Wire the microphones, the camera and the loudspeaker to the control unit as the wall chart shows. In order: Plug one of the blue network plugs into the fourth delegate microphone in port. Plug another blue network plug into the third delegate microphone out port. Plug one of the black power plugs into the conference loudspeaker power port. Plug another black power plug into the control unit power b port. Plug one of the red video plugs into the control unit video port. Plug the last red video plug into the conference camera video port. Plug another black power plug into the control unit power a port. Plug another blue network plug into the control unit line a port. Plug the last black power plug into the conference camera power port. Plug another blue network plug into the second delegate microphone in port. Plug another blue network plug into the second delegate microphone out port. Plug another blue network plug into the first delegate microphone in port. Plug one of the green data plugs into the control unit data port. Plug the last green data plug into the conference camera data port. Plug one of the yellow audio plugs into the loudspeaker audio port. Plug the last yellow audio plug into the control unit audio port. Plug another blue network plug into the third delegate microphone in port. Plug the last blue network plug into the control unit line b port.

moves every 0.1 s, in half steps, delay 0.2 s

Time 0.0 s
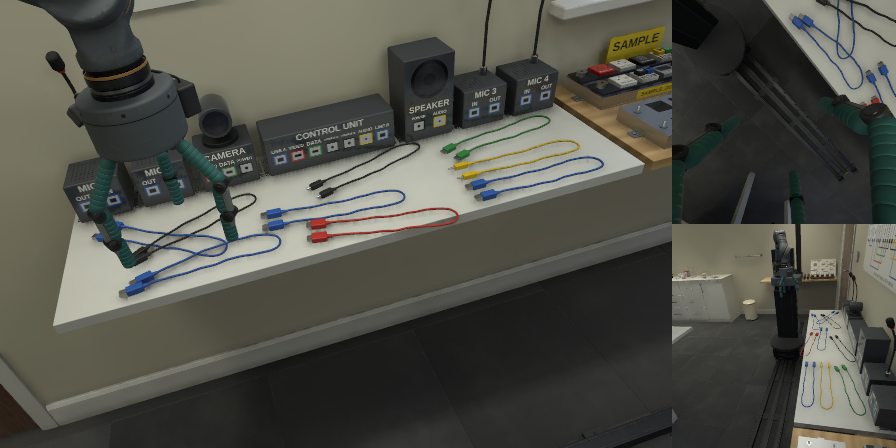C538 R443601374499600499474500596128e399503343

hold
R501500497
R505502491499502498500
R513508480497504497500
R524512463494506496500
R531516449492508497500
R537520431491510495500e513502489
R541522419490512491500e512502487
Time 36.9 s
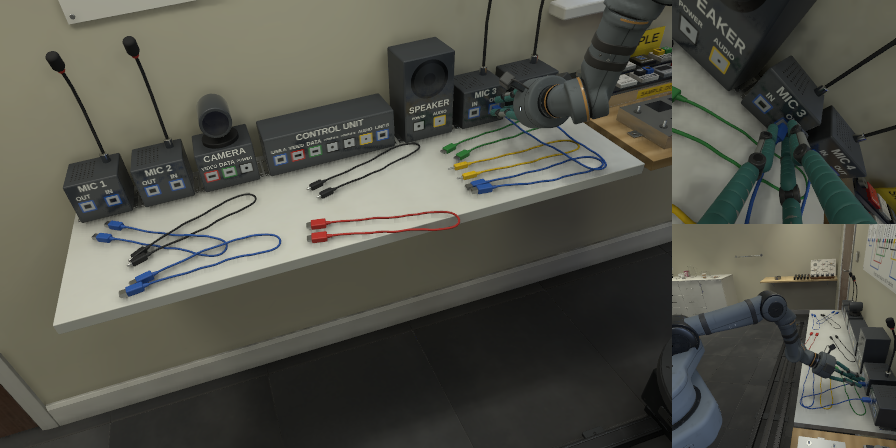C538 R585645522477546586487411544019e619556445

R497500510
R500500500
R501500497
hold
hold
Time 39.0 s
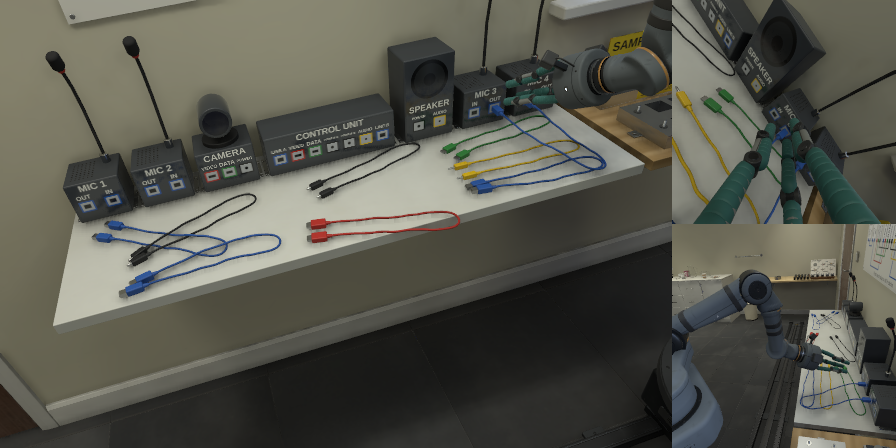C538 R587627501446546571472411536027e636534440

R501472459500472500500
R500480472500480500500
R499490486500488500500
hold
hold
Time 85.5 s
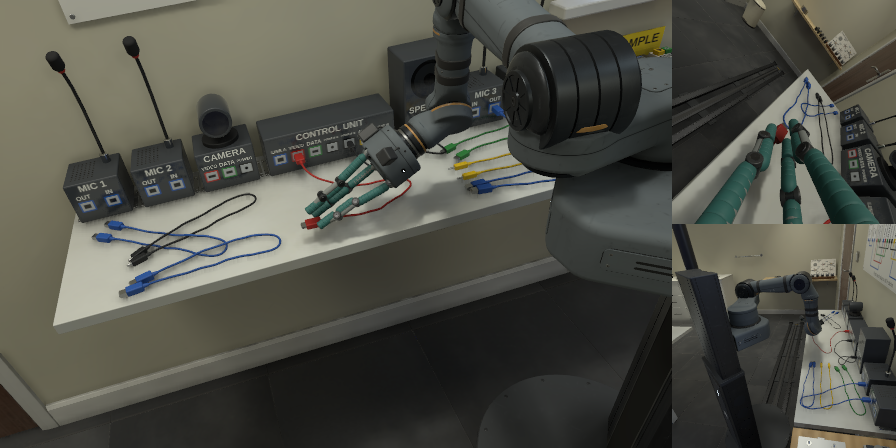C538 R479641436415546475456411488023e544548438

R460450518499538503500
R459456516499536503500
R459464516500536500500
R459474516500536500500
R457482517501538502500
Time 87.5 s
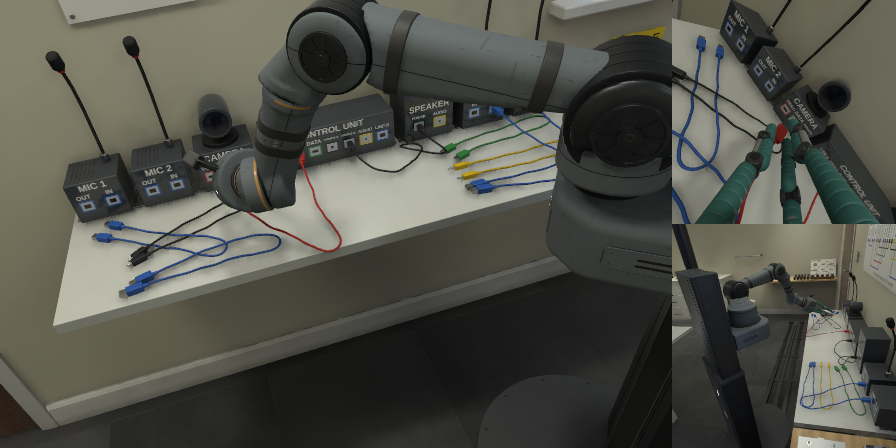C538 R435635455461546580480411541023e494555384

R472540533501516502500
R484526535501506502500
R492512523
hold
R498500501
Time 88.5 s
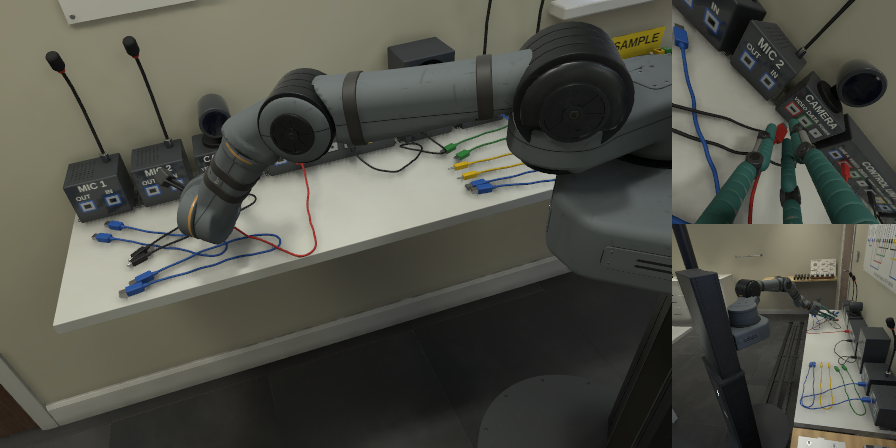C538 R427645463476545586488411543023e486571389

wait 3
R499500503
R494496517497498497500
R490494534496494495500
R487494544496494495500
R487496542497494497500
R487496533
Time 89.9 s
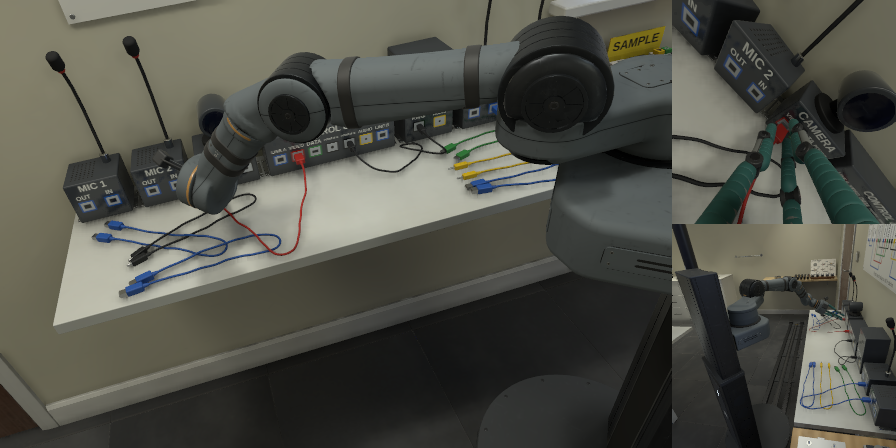C538 R423644475474549583483413546023e485570399

hold
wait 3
R496500517
R494500524
R491500527
R492500529
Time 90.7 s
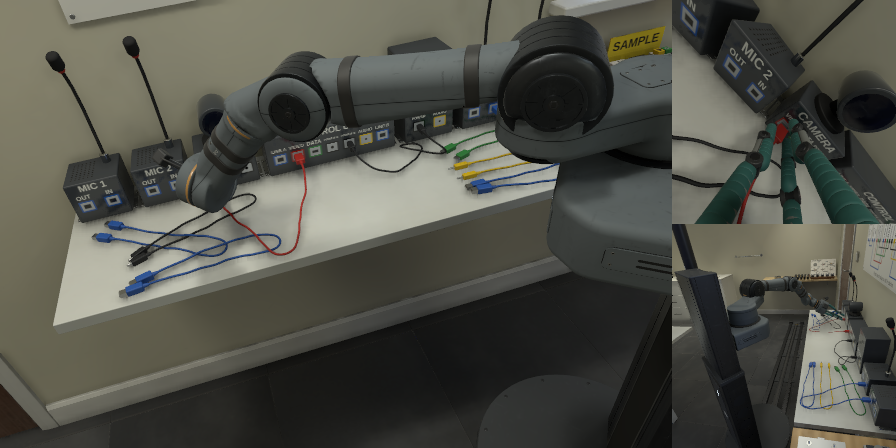C538 R423644475474549583483413546023e485570400

R491500527
R493500520
R497500510
R500500500
R501500497503500501500
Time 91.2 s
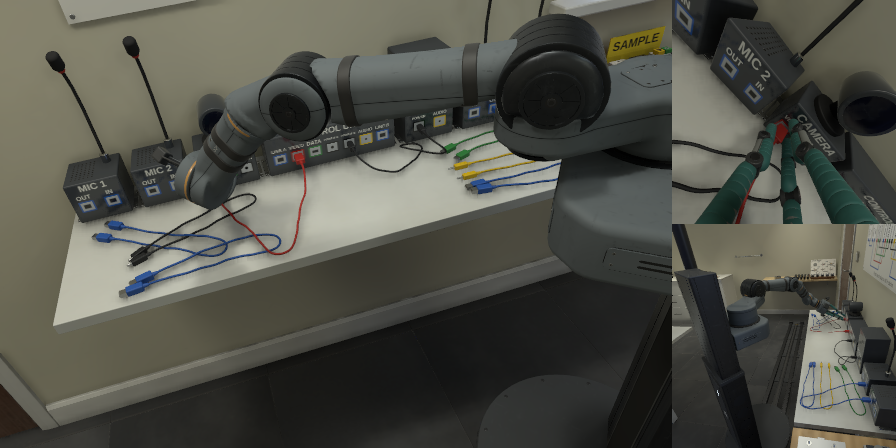C538 R423644476474549583482413546023e485570401

hold
hold
R499498498500500500510
R499498498500500500508
hold
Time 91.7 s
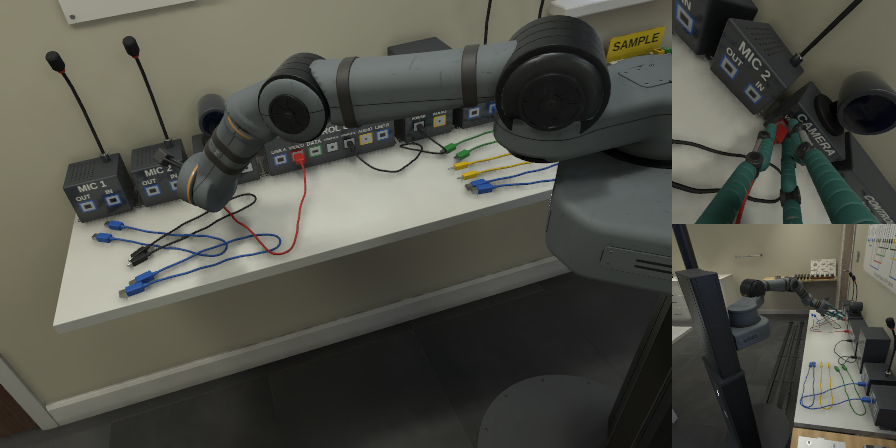C538 R423644476474548584483412545023e485570400

hold
hold
hold
R506478487500498500500
R509454473500494500500
R510446460500482500500
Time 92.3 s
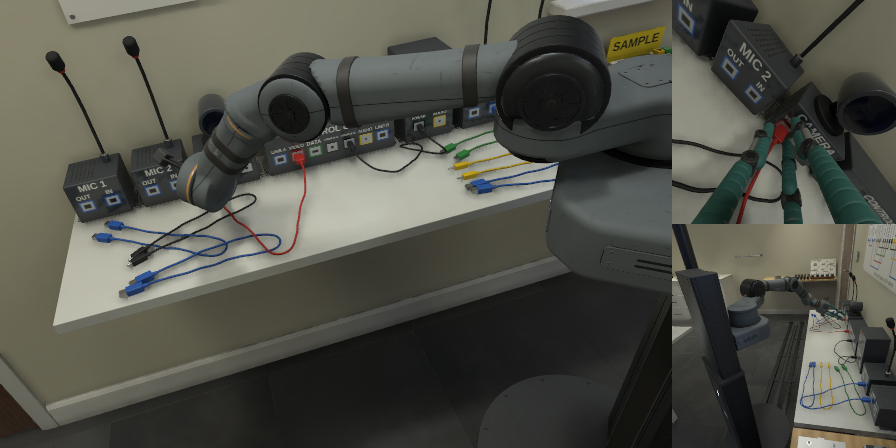C538 R423644476474548583482412545031e486568399

R515456455502470499500
R517466457503466501500e553442477
R515470455501466502500e557454482
R512468454500464500500e559458487
R513466456500464500500e558458494
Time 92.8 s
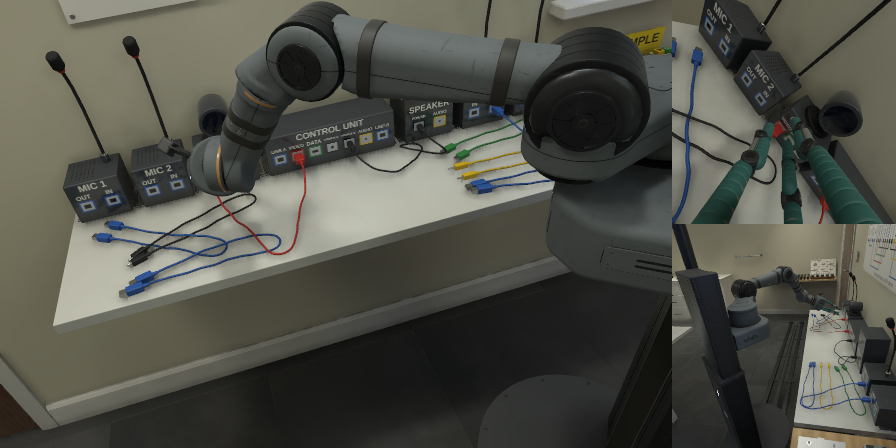C538 R426632465454547575474412539031e497551393

R513466458500464500500
R512470459500464500500
R510470460500464500500
R510472461501466502500
R507478469501474502500
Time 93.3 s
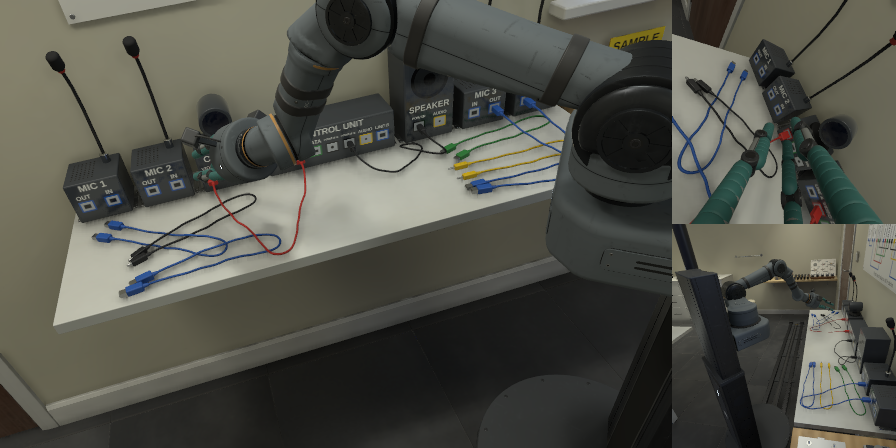C538 R430623452432547556462412529031e512540393

R503486480500482500500
R498492490500490500500
hold
hold
hold
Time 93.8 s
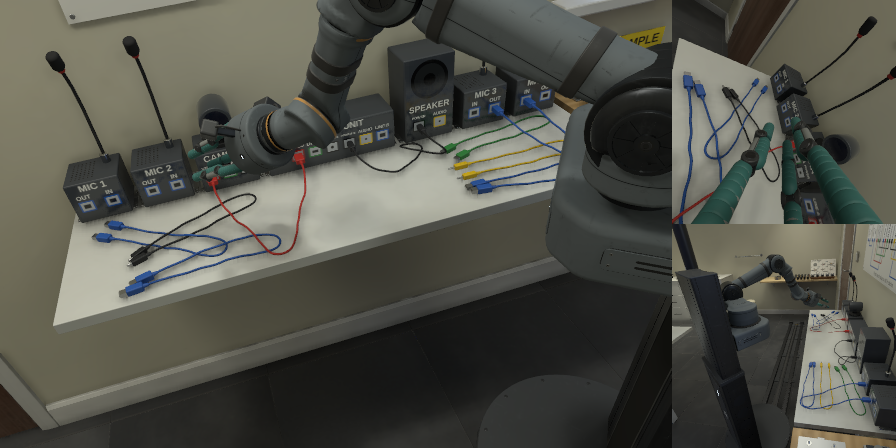C538 R431619446423547543458412522031e516536394

hold
B503502500
B513510500
B525521500
B533529500
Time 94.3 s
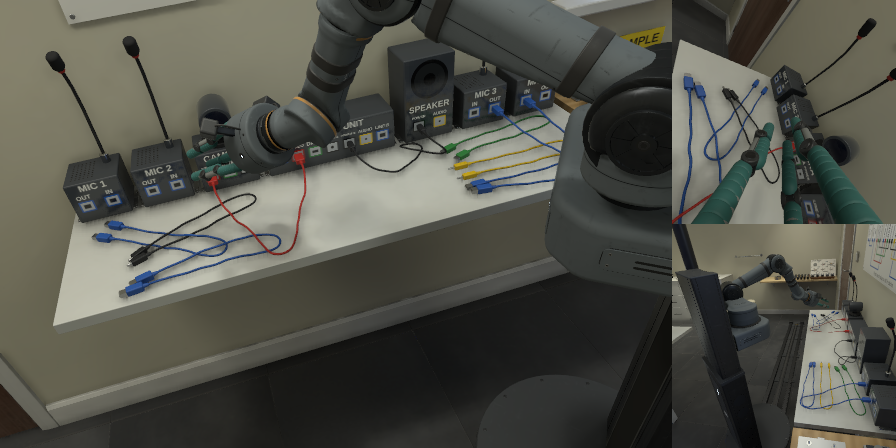C538 R428618445422546543459411522031e513536394

B536530501
R500500500 B531525501
B519516500
hold
hold
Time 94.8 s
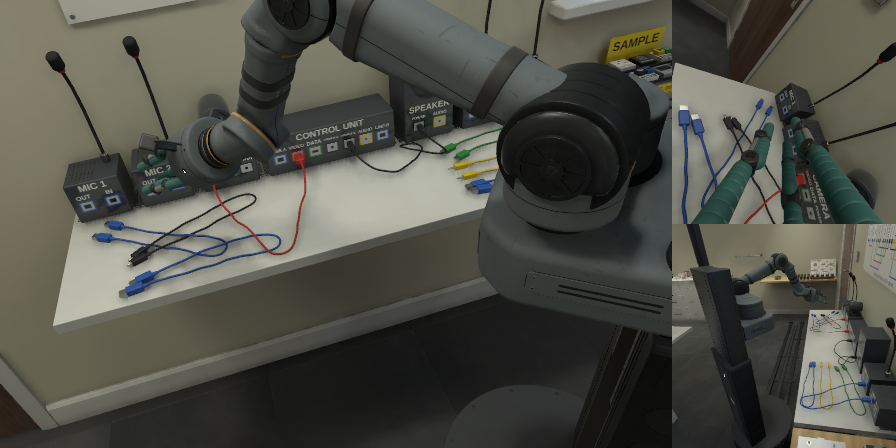C538 R408620439423547543458412521031e493536388

hold
hold
hold
hold
hold
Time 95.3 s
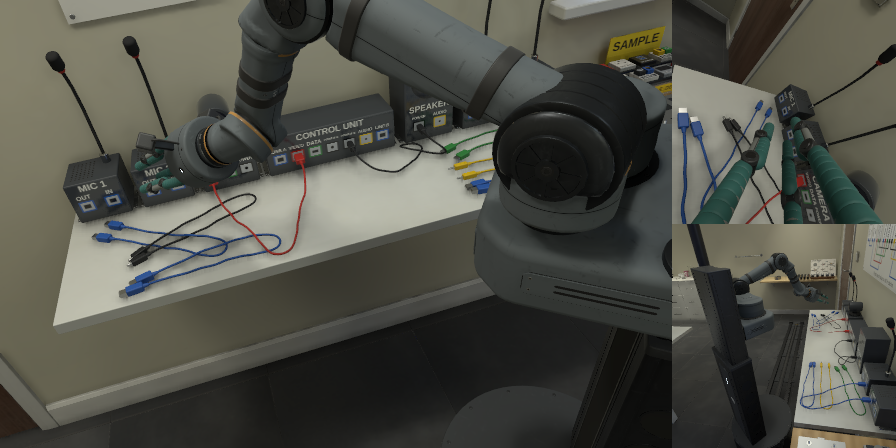C538 R409619439423547543458412521031e494536388

hold
hold
R500510500500490500500
R500522500500478500500
R500530504500470500500
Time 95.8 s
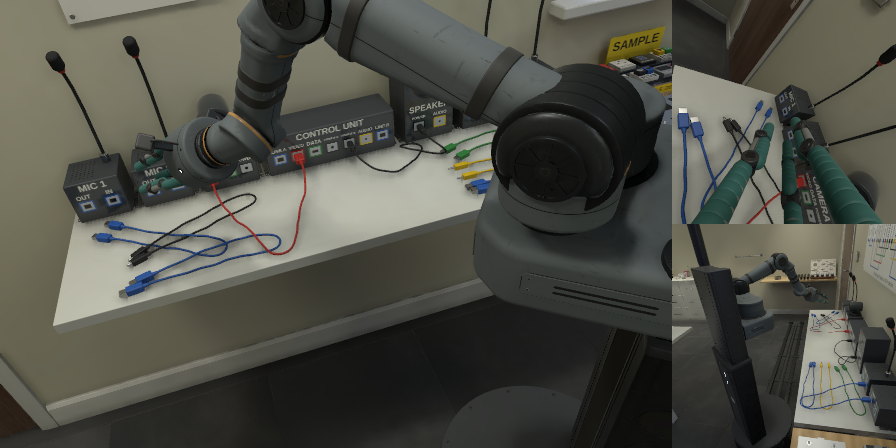C538 R409620439421547541458412520031e494536389

R499536503500466500500
R499538498499464503500
R500538496499462503500
R501538497498462501500
R500536500498462501500
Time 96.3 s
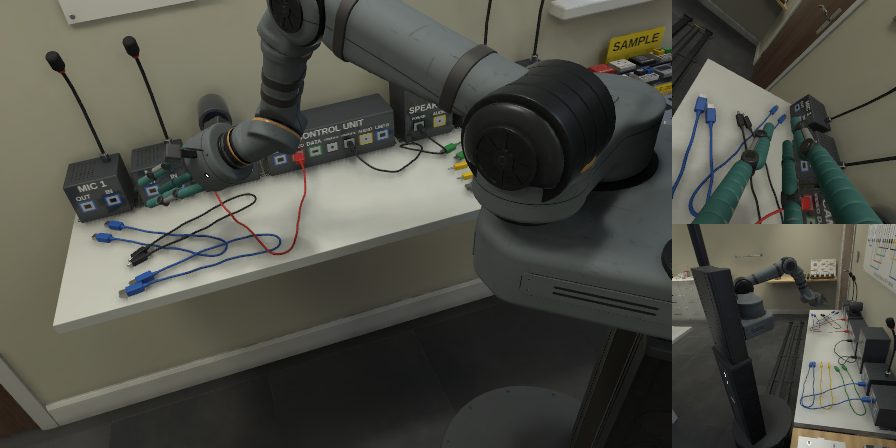C538 R408630439412546513454411505031e493543406

R500536500498462501500
R499538498500462500500
R497544497500464500500
R492550497498470501500
R490548496498480501500e487556531
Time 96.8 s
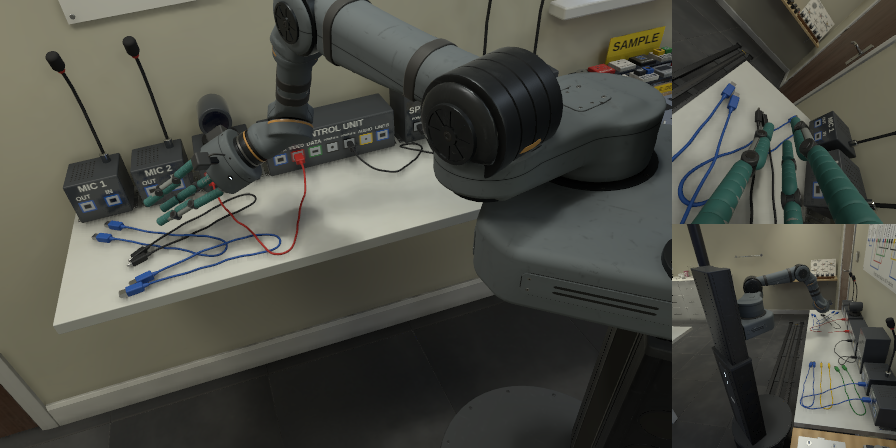C538 R408640439413545483455411491031e491554425

R488540496e488546509
R491522495500498500500
hold
hold
hold
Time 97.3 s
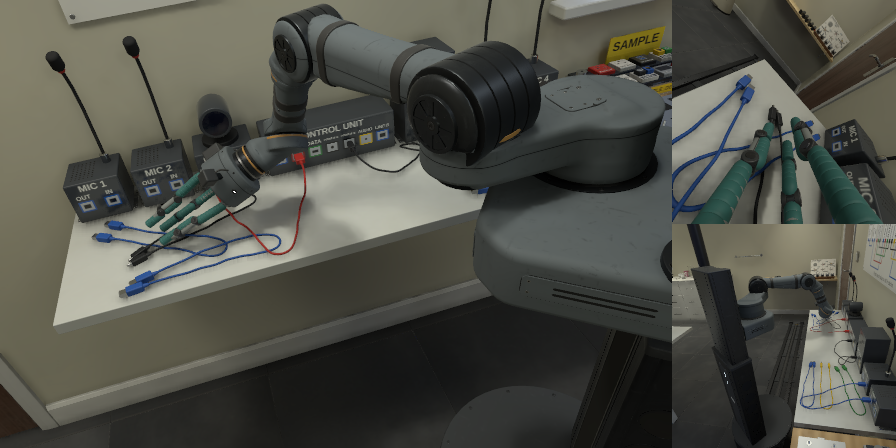C538 R405647438414545477456411488031e488564429

hold
R478500498500500500493
R454498499
R444498499
R444498499
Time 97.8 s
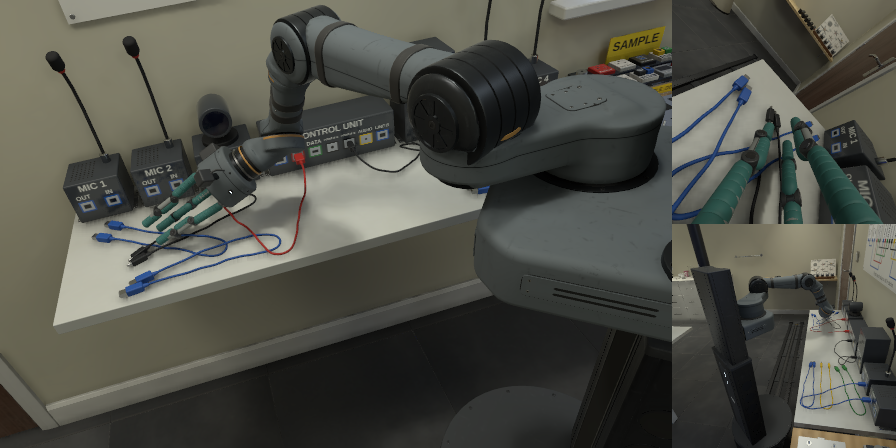C538 R399647438414545477456411488024e486565429

R459506499
R478518500
R492522501
R498520501
R500512500
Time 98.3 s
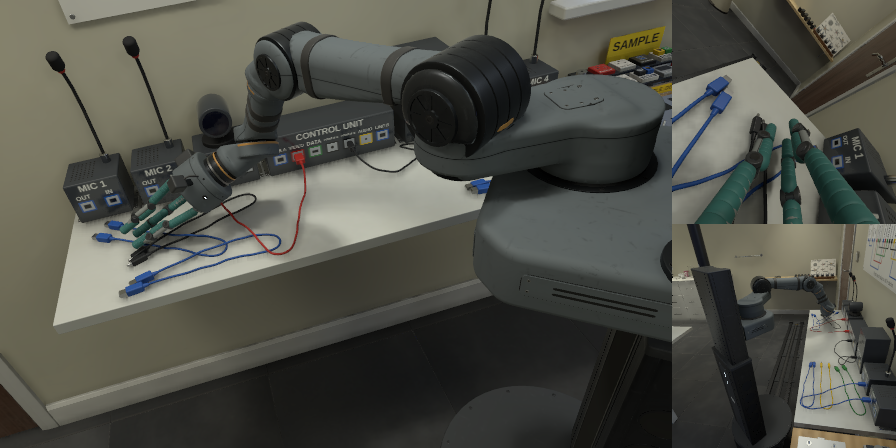C538 R392650438414545477456411488024e481570428

R497506499
R487506494
R473504487e489512483
R464504480e486512475
R463502476
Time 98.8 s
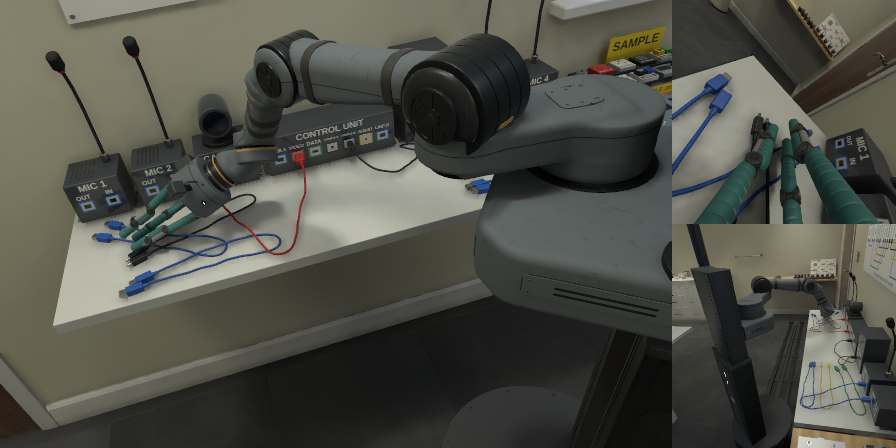C538 R389651437414545477456411489023e480572427

R466502479
R467502483
R467500483
R472500483
R483502490
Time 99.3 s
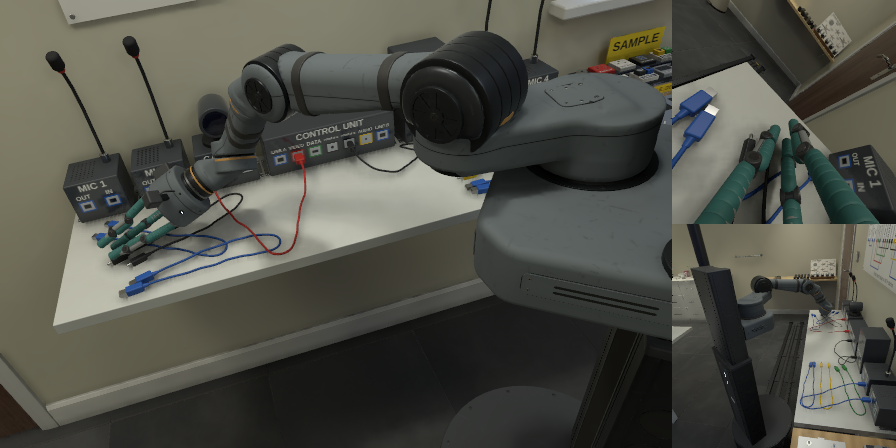C538 R380651431414545477456411488023e475575422

R495496498
R503480503
R510466503500496500500
R526474507500486500500
R542492513500478500500
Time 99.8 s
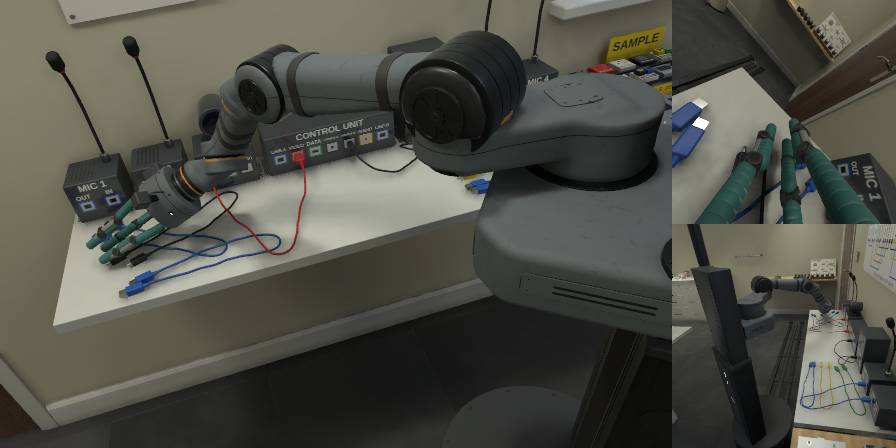C538 R379648430414545476456411488024e474572421

R550502517500476500500e519506553
R548504513500476500500e520512546
R540504508500480500500
R528504506500484500500
R515502505
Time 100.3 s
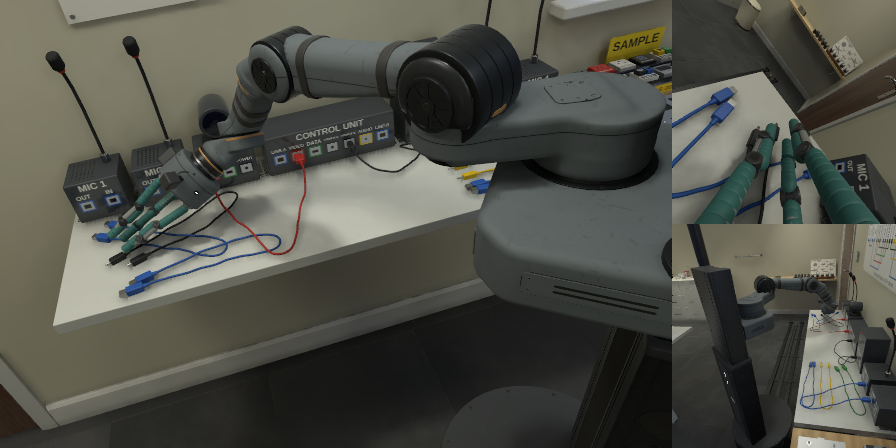C538 R390647433420545460460411479024e479572433

hold
R501500497
hold
hold
R478502498
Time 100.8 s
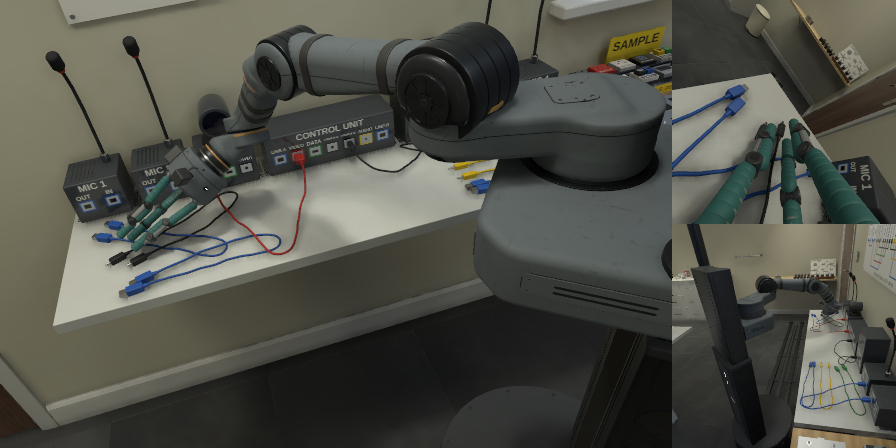C538 R392647434422545457461411478024e480572435

R457506494499498498500
R458516493
R474522500500500500500
R488522498
R497522499
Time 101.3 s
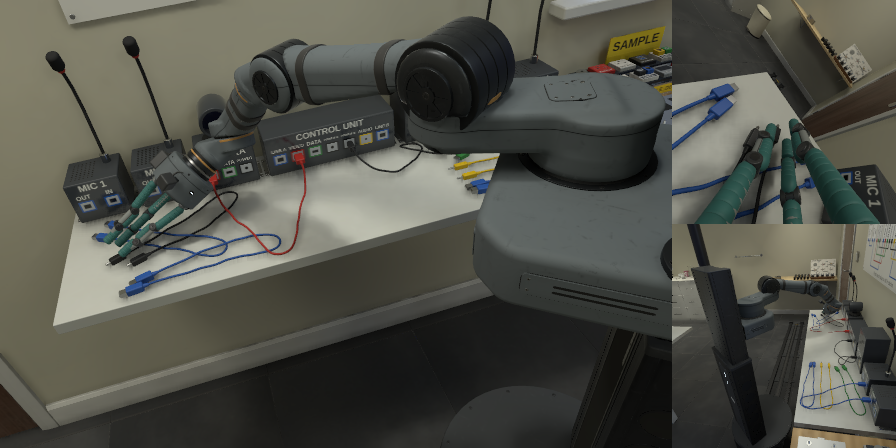C538 R384651432423546456460411477024e477579435

R500514500
hold
hold
hold
hold
R499500503500500500482
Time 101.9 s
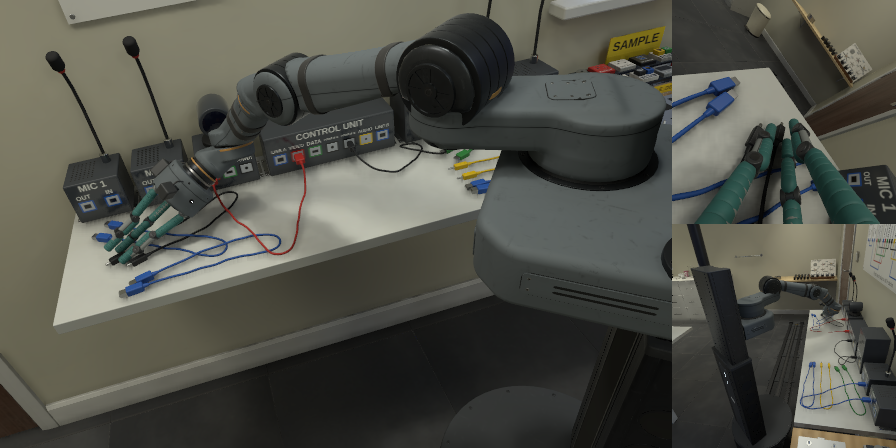C538 R384653432422546456460411478024e477582435

hold
R500498500
hold
hold
R503496501
R509474505500504500500
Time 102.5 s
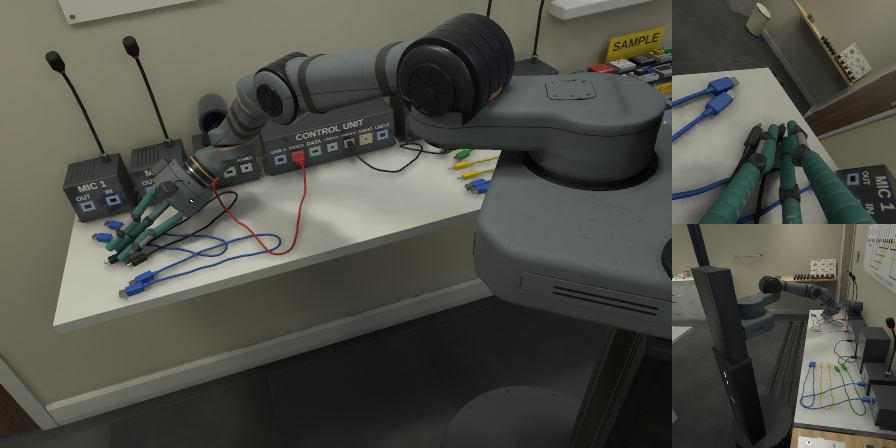C538 R384653432422546456460411478016e477582435

R518448508500508500500e499420496
R540442510500518500500e511396485
R560450515500528500500
R569458518500534500500
R569460518499536498500
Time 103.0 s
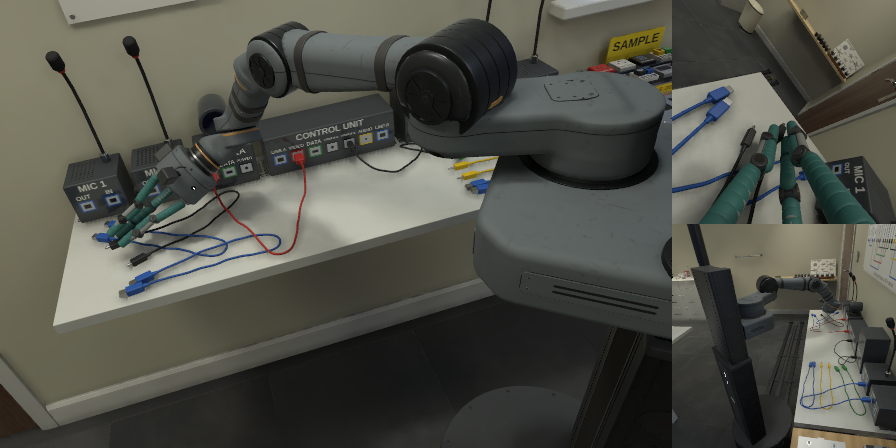C538 R391643435418545465459411482015e480562432

R569464518497536499500
R569464518500536500500
R568464518500536500500
R568462520499536498500
R568462520499536498500
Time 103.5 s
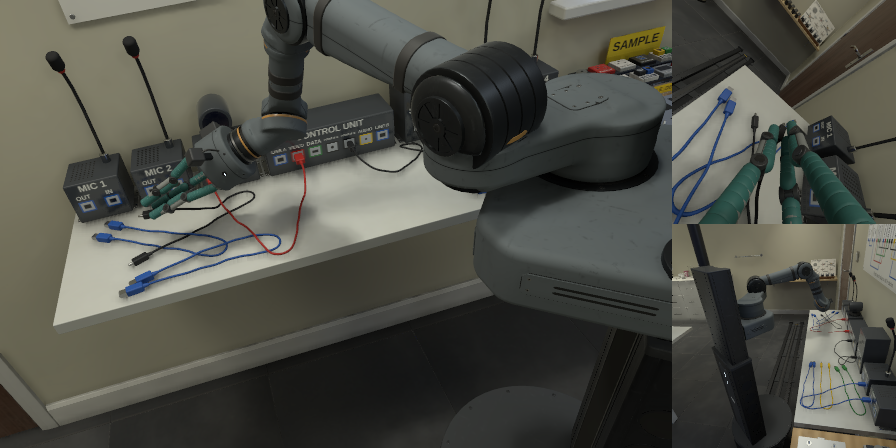C538 R409632440411545495455411497015e492544421

R568464520500536500500
R566466519500536500500
R559468518500532500500
R546474514500526500500
R532482511500520500500
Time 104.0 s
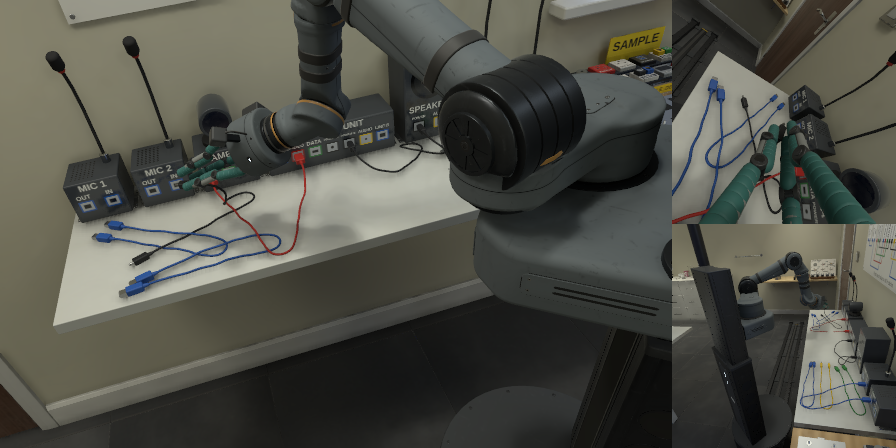C538 R429621445415545526457411513015e502531411

R517492506
R505498502500504500500e505500491
Re505502491
hold
hold
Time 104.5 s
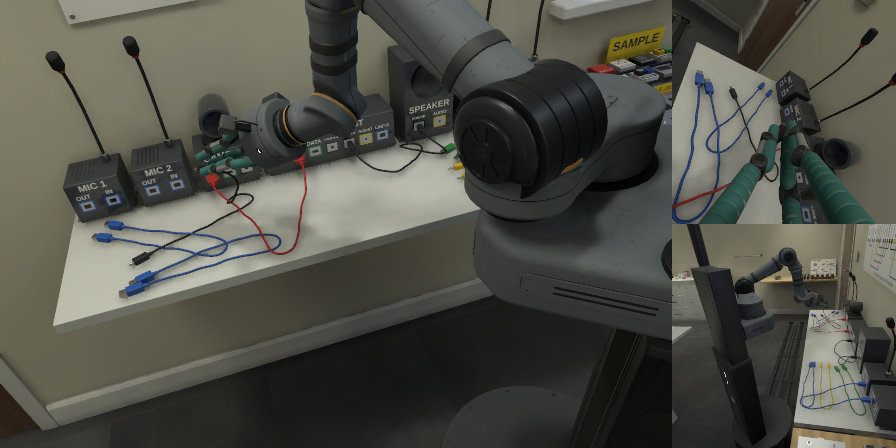C538 R434619447418545534458411517015e505529407

hold
R500500500 B498499500
B491493500
B480483500
B472476500
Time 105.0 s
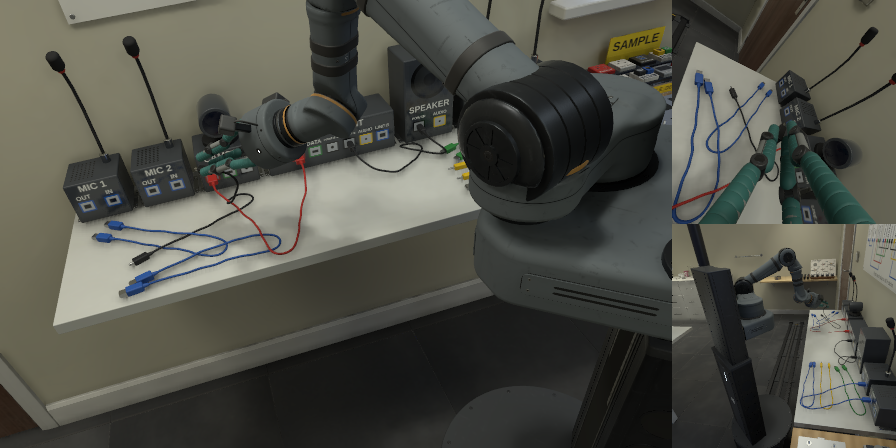C538 R435619447418546534458411517015e507529407

B472476500
B480484500
hold
hold
hold
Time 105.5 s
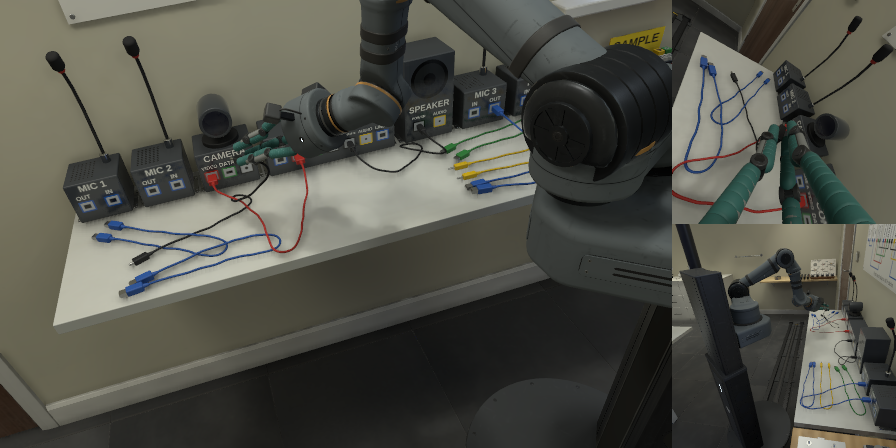C538 R450619451417545534459411517015e521529411

hold
hold
hold
hold
hold
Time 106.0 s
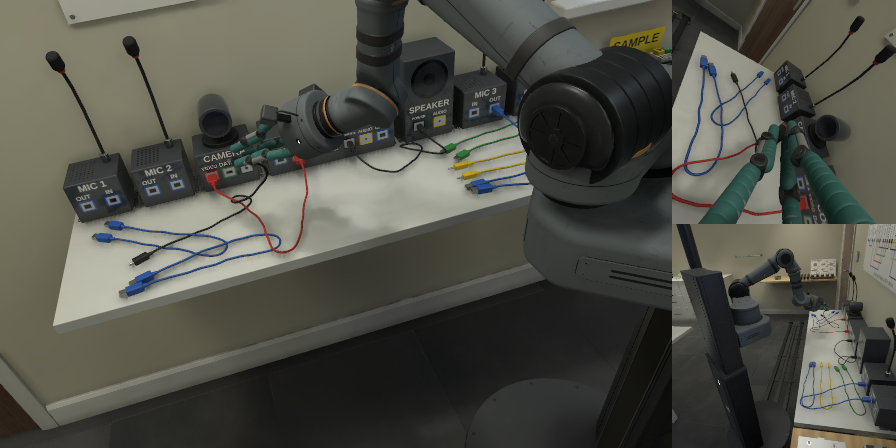C538 R449619451418545534458411517015e520529411

hold
R519510510500510500500
R537520522500522500500
R552526529500530500500
R560530532500536500500
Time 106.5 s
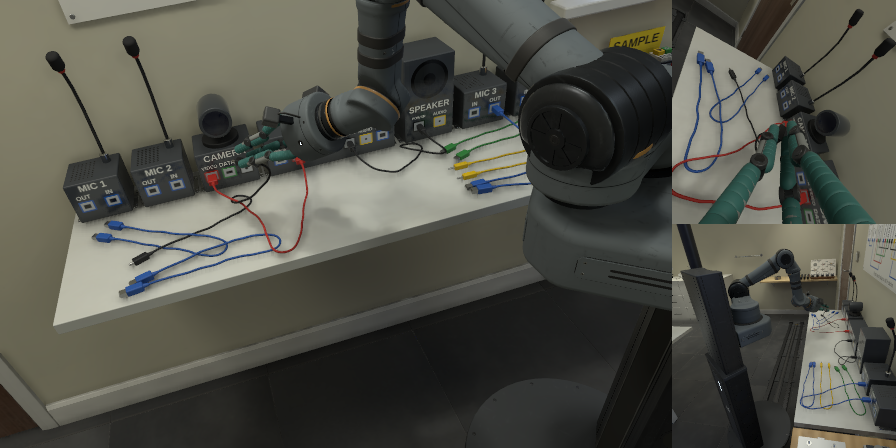C538 R453621453420545540460411521015e521530410

R563532535500538500500
R562532538500538500500
R562532536500538500500
R563534535500538500500
R563532535502538499500
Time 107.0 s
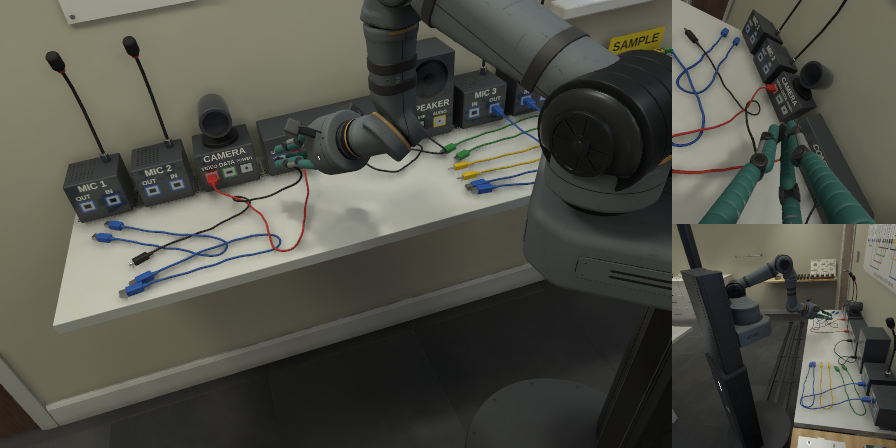C538 R469630462438545564469411533015e521537408

R562532536501538497500
R562532536499538498500
R559532535500536500500
R556534538500534500500
R546534540500532500500
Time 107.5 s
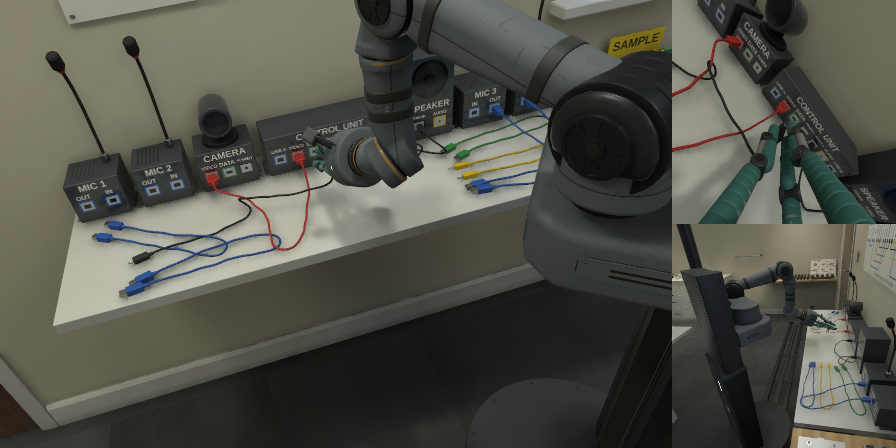C538 R486638472463545581481411541015e518546407

R524528540500520500500
R506522536500508500500
R498512522
R499504507
R500500500500500500500
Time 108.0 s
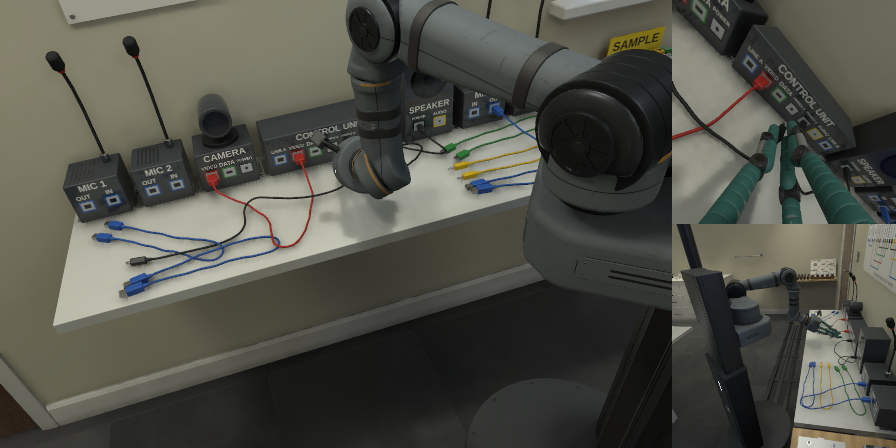C538 R492645481476545586488411544015e515553411

hold
hold
hold
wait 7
R492496523497504499500
R484494545497506499500
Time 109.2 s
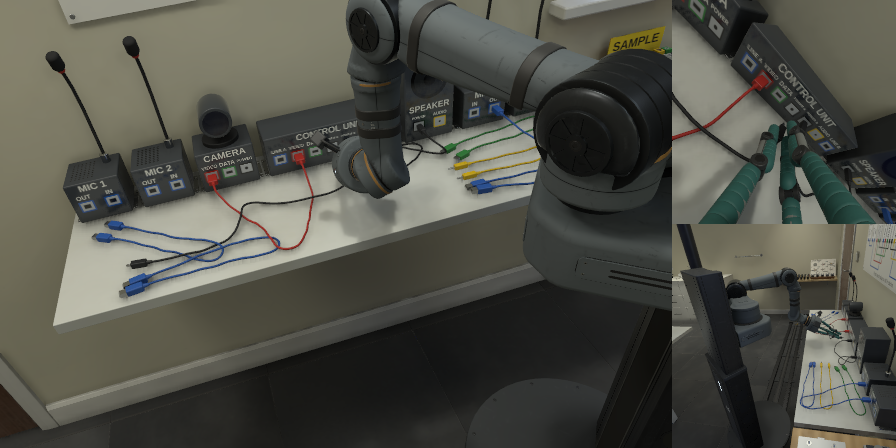C538 R492645481476545586488411544015e515553411

R481496550496506500500
R487498542
R491498532
R494498524500500500500
R495500515
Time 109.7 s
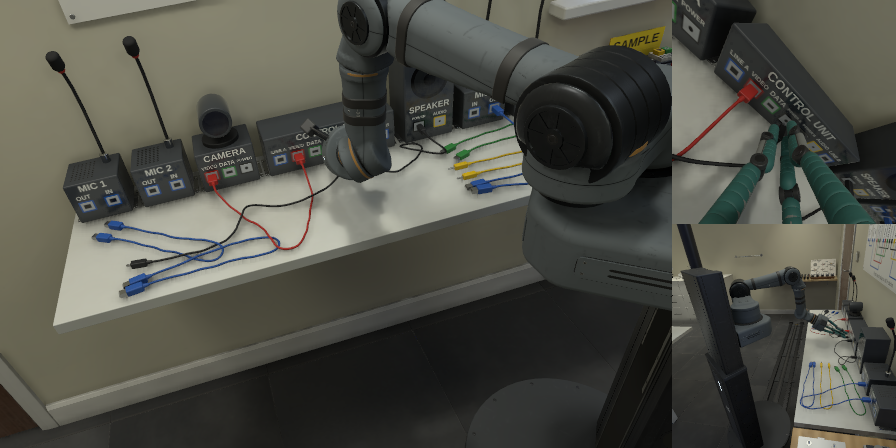C538 R489645492480547586489412546015e513552417

R496500512
hold
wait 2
R496500517
R494500522
R492500529
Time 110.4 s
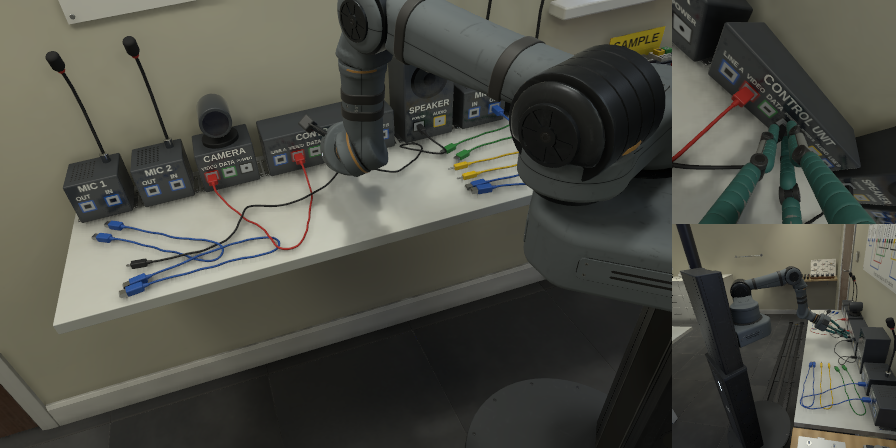C538 R488644493480548585489412547015e512552418

R491500532
R493500526
R494498522
R498498512
R500498500
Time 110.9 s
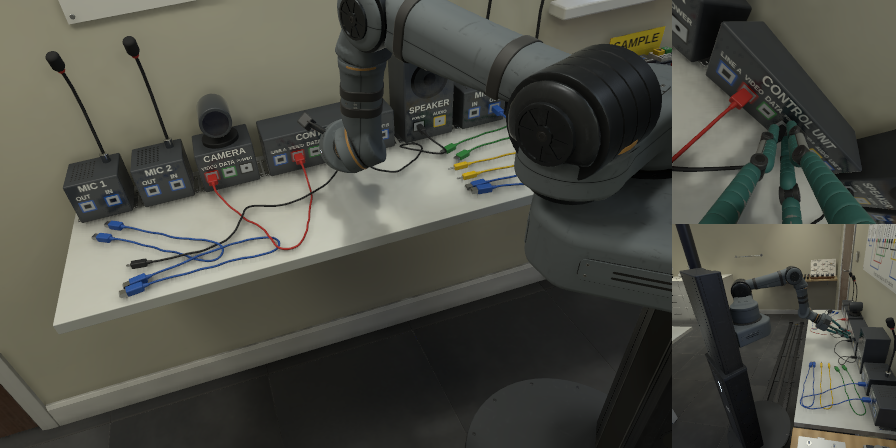C538 R488645494480549585488413548015e512551419

R501498497
hold
hold
hold
R501498497502500499510
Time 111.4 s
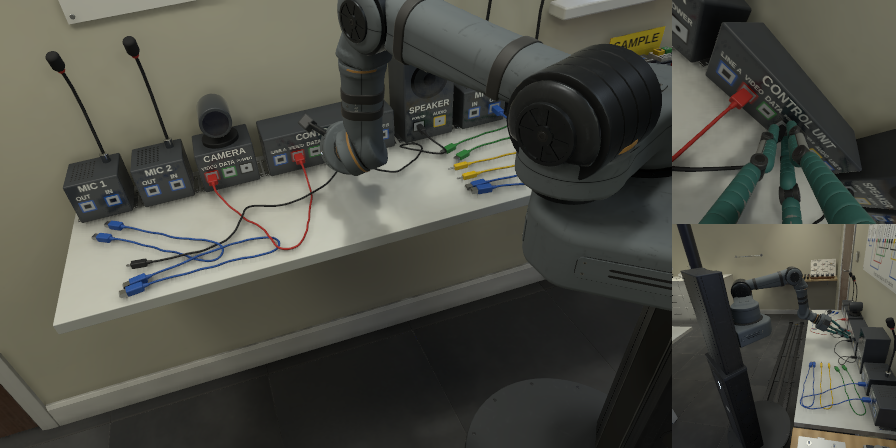C538 R488645494480548585489412546015e513552418

R501498497502500499508
hold
hold
hold
hold
hold
